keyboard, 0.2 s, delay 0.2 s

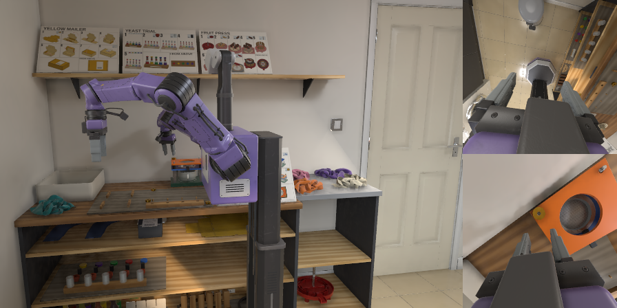R -384 370 2131, 7 96 28, 97 0 -24, 42. L -448 209 1159, 0 100 0, -18 0 98, 94. Base. Camera 1417, 0 17 98, 100 0 0

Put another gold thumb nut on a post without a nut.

R> a12 f17 s37 k3 q7
